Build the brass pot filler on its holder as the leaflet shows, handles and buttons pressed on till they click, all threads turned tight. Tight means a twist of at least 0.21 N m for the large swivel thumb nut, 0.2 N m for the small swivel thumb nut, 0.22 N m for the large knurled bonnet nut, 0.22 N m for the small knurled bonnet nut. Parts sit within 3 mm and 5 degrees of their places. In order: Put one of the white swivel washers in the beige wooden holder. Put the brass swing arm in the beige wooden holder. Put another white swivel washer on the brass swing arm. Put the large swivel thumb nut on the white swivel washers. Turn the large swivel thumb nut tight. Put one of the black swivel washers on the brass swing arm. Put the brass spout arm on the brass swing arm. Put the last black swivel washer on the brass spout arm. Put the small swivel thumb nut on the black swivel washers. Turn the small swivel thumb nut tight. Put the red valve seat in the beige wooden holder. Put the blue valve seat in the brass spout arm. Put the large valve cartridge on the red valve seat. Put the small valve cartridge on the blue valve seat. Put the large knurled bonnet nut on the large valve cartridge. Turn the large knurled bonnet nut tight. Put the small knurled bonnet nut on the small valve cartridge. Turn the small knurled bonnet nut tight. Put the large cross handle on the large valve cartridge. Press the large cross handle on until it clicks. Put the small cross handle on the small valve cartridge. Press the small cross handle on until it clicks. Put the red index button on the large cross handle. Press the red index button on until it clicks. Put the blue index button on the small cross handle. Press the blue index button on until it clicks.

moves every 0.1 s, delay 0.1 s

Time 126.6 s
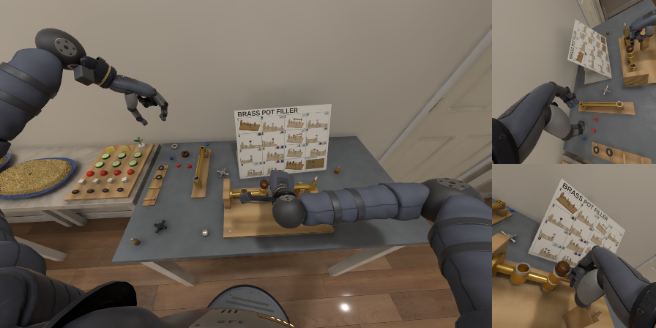C547 R520625329496594534517467593000t521544580i518546624m506544575r490540566l478539560e596577290 L425573363500600500418500442039t515481624i524426625m506426625r490460566l479461560e374555286

R486500511i499502501
R490500512
R490499512
R488499517i499505502e487498507
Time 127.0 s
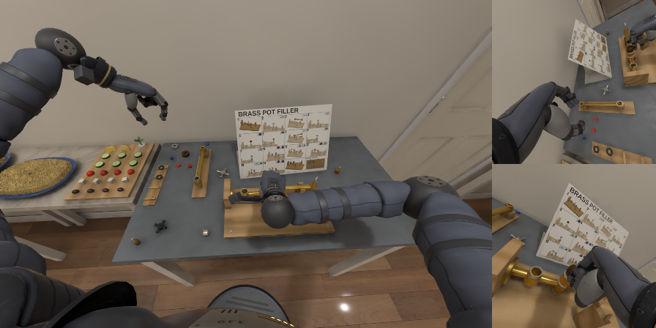C547 R514625332497594534517467593000t521544580i518541622m506544575r490540566l478539560e591578292 L425573363500600500418500442039t515481624i524426625m506426625r490460566l479461560e374555286

R490500523i498509503e490494507
R503500523i498510503
R515500514i499503501
R518499498i500502501
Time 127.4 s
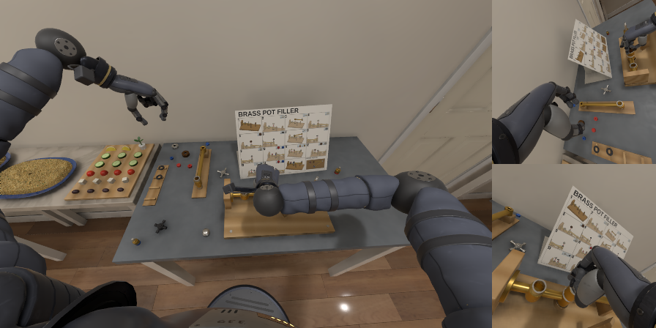C548 R514625339497594534517467593000t521544580i517547624m506544575r490540566l478539560e592576292 L425574363500600500418500442039t515481624i524426625m506426625r490460566l479461560e375555285

R514499486i500501500
R510500487i500499500
R509501489i501493498
R512500484i501490497e513498493
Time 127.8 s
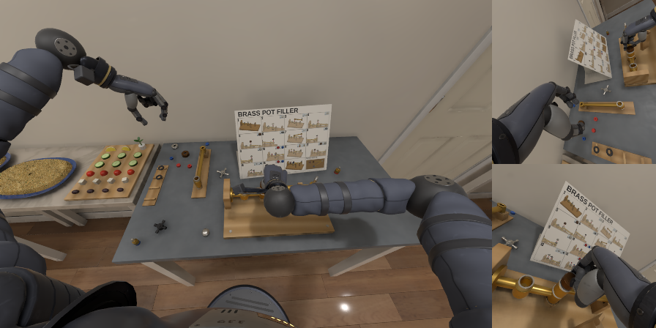C548 R519625337497594534518467593000t521544580i516556627m506544575r490540566l478539560e597576289 L425574363500600500418500442039t515481624i524426625m506426625r490460566l479461560e374555285

R512500479i502489497e512498493
R498500477i502488497e500504499
R486500483i501495498e487506506
R483501499i500501500
